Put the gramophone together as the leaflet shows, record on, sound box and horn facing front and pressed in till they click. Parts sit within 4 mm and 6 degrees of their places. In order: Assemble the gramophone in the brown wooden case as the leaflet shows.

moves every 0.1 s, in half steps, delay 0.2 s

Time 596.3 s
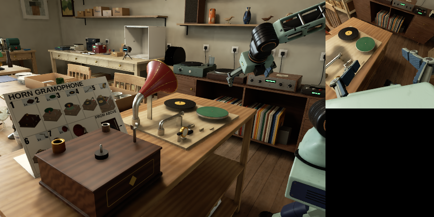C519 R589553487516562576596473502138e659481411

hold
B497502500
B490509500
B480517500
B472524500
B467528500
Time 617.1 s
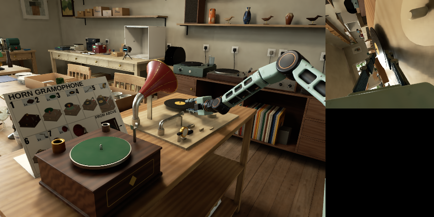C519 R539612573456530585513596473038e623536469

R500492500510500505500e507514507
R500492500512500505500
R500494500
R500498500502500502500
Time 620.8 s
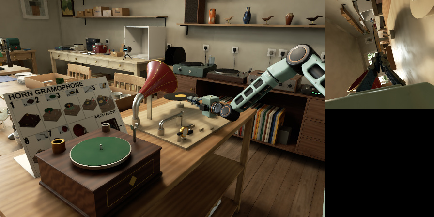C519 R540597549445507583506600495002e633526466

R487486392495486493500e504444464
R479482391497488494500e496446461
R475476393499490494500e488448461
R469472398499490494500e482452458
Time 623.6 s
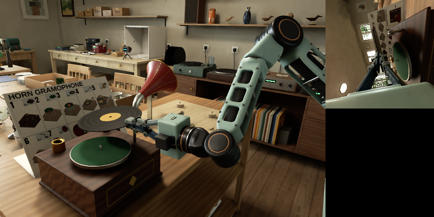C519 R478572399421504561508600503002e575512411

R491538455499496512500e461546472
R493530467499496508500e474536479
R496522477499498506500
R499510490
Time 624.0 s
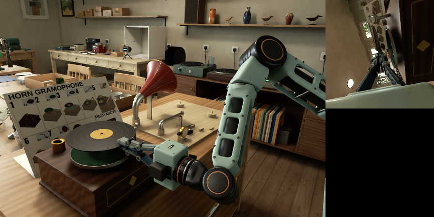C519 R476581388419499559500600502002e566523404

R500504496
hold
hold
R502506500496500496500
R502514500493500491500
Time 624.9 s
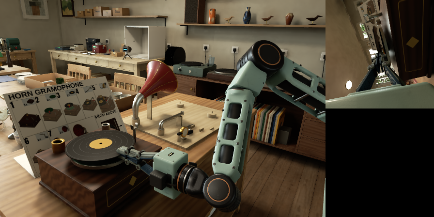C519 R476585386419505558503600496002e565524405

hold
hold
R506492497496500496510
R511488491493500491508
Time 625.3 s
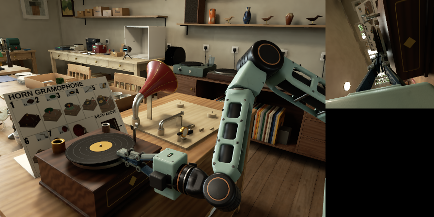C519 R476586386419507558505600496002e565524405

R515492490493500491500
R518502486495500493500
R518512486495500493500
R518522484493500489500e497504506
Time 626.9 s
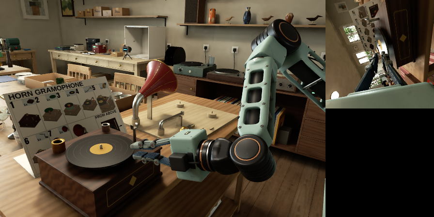C519 R488577378422528555523596483014e575511407

B504501500
B515503500
B530506500
B543509500
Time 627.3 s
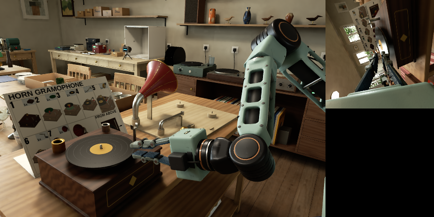C519 R486576379422528556522596483014e572511408

B551512499
B554513499
B552512500
B545510500
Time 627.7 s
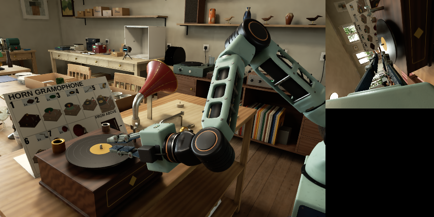C519 R465577388422528556523596483014e552511417

B533508500
B519504500
hold
hold
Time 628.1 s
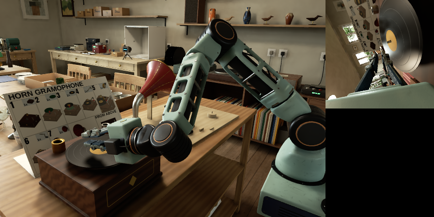C519 R450577394422528556523596483014e538511423

hold
hold
hold
R489494531496494502500
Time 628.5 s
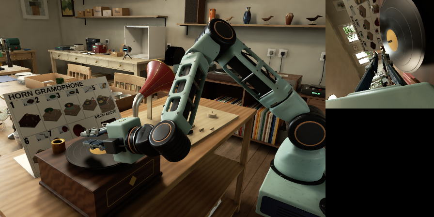C519 R451577394422528556523596483014e538511423

R477488564490488503500
R473484588486484503500e564474583
R470482595483480504500e577478593
R471482604483480504500e587482592
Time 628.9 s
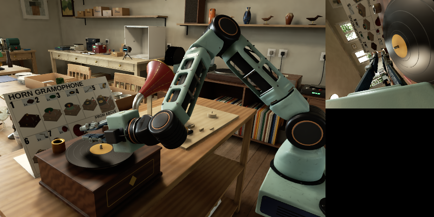C519 R447574405418530548522595479014e547507434

R477478606483480504500e591488586
R489476605484478502500e598492581
R505476605484478502500e605496573
R523478603484480500500e612500564
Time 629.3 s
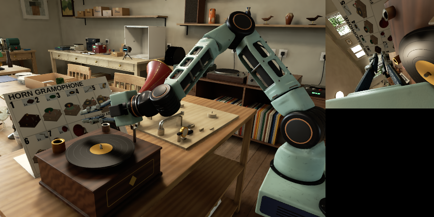C519 R441570428411533531524592470014e566504453

R540484599484482498500e615504554
R557492590486484497500e610502540
R570502584487488493516e604496521
R577512574487492489500e595488500
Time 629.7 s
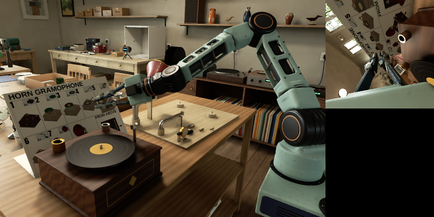C519 R450566450408537515529588463014e591504464

R581520571487494487526e581478480
R583526567488496483500e561464460
R583532567488498479508
R579536567489500475500
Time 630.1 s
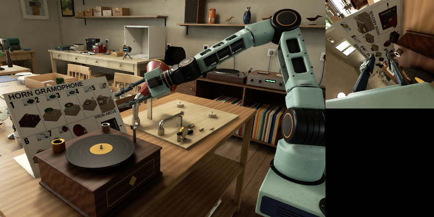C519 R467570466412547506540581457041e609499460

R577538567489500473500e489454434
R579538569489502471500e472460441
R577538569487504470500e464472456
R577538569487504466500
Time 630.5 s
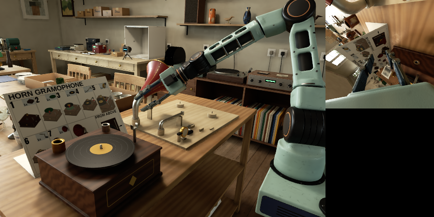C519 R485578481423564501555567451045e609490448

R579536569488504465500
R574534564487506466500
R566532557489506469500
R555528548491506473500
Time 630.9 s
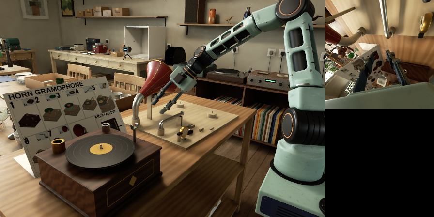C519 R502586495440580495567547443045e602489447

R544522539494504477500
R533516530496504481500
R522512522497502488500
R511508511499502494500
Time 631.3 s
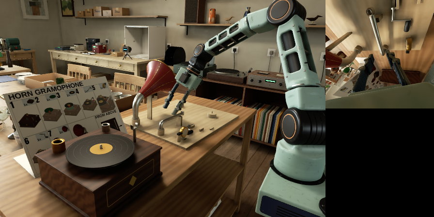C519 R513591504455589492572531439045e599492451

hold
hold
hold
R492516499500500500494
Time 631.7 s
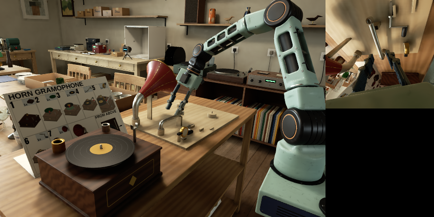C519 R514592506457590492573529438045e598493452

R484532498500500500489
R482538496
R484536496
R486532497
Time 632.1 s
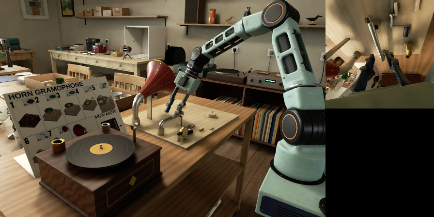C519 R512598505457590491573529438034e596495454

R488526499
R490518497500500502500
R492514497
R496508500
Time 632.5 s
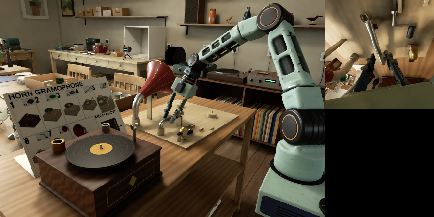C519 R509604505457590491573529438034e595497457

hold
R500500500
R500500500500500500466
hold
hold
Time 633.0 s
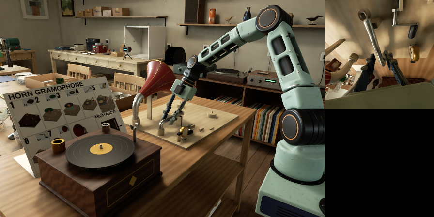C519 R508605504457590491573529438033e594498458

hold
hold
hold
R500496500
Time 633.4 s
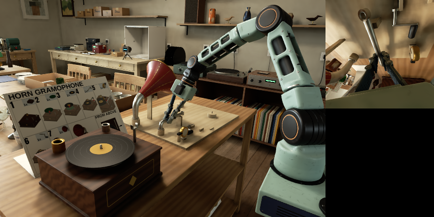C519 R508605504457590491573529438015e594498458

R500480500
R500462500
R500452500
R500454500
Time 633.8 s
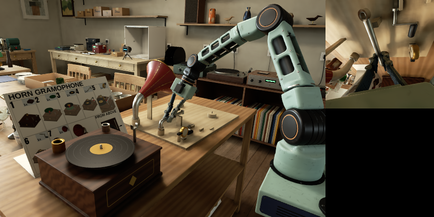C519 R508601504457590491573529438014e595496456

R500462500
R500474500
R500488500
R500496500
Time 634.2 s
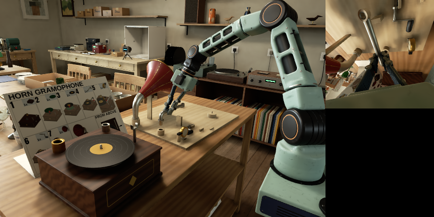C519 R508593504457590491573529438014e595494453

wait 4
R502500500
R502500498
hold
hold
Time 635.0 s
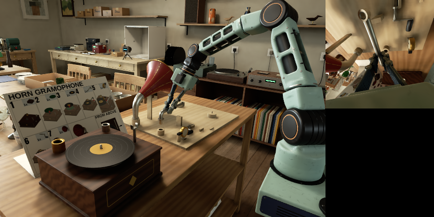C519 R509592504457590491573529438014e595494453

hold
R473490489498512500500
R442480478496524500500
R423474470496530498500
R417472467494534499500
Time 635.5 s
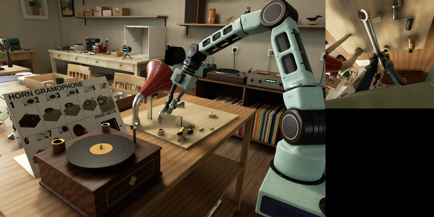C519 R505591503456590493569528433014e592493451

R417468465494538499500
R423466468496538498500
R433464469498536498500
R441462472498538500500
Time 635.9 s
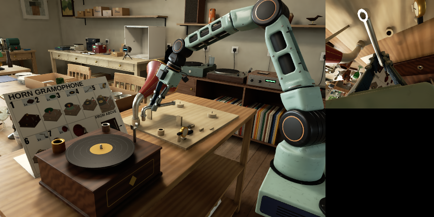C519 R487585495457590501549524416014e581491444

R449462470498538498500
R457466471500538498500
R461468468502538498500
R468470462502536498500
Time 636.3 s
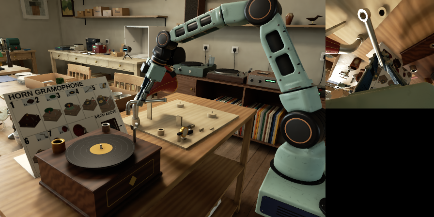C519 R474577489461592512524522405014e573490435

R471472455502538498500
R475476447504538498500
R476482437504536498500
R478488425504536498500
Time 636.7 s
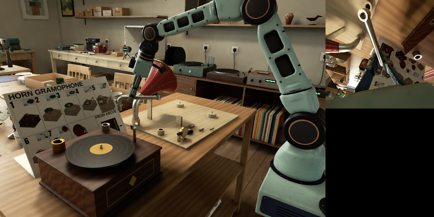C519 R467571480468592524496524403014e568489425

R479494415504538498500
R482498408504538500500
R484502408504534500500
R487502414504530500500
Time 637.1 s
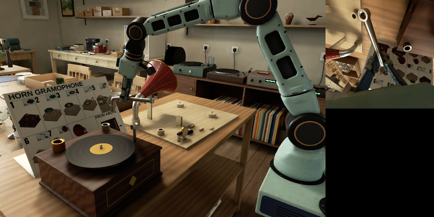C519 R463569462478591535469528409014e562490415

R490504427502526500500
R492504441500520500500
R493502455500514502500
R496502465500510500500
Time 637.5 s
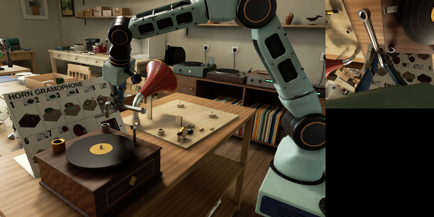C519 R460570445486590542450530419014e556492407

R498502482500506500500
R500500496
hold
hold
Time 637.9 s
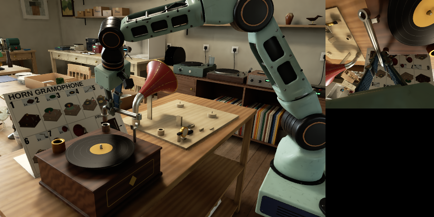C519 R459570439489590543445530423014e554493405

R500500500
R500504500
R500508500502500498500
R500510500
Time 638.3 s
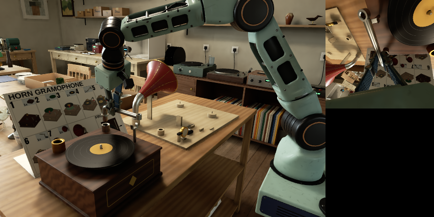C519 R460570439489590543445530422014e554493405

R500510500
R500510502
R500508500
R500510500500502498500
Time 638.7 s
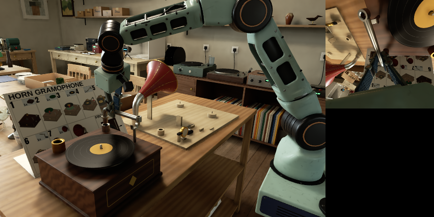C519 R460573439489589544445531423014e554494405

R500510500
R500510500
R502508500
R500508500
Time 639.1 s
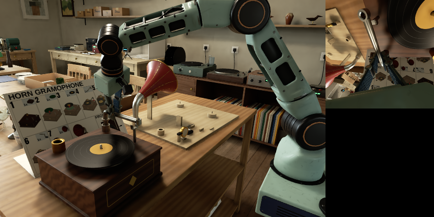C519 R459575439491589544445532423014e552494405

R500510500
R500510500
R502508500
R502508500
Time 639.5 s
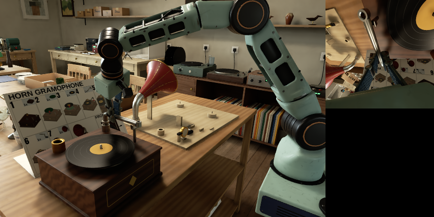C519 R459578439491589544444532423014e552495405

R500508500
hold
R500498500500500500517
hold
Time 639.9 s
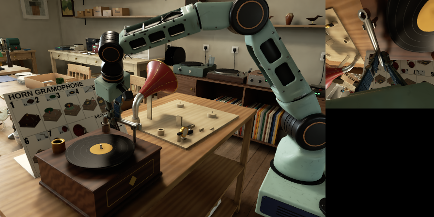C519 R459579439490589544445532423014e552495405

hold
hold
hold
hold
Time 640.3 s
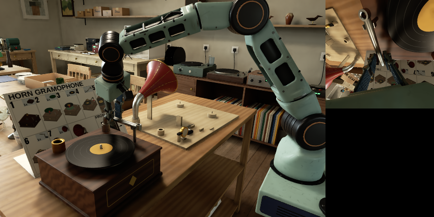C519 R460579439490589544445532423032e552495405

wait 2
R503476486
R507450475
R509432469
R514434479500496500500
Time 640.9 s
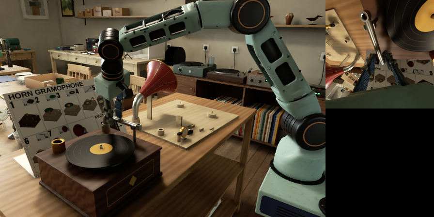C519 R460573436490589544445531423032e554493404

R528454519498486500500
R548480563496478500500
R553502590494472499500
R553514592492468497500
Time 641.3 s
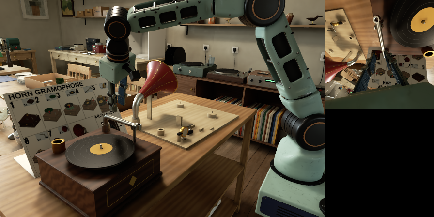C519 R466563440486590541452530418032e564488406

R547526583490464495500
R541532573490464495500
R532538558490464495500
R528540543490464495500
